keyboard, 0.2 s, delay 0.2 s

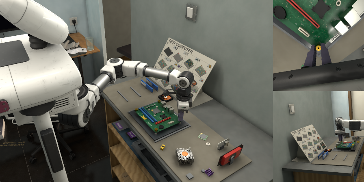R 220 770 925, 0 100 0, 8 0 100, 14. Base. Camera 827, 0 55 84, 100 0 0

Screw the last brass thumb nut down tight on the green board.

> f1 q2 z15
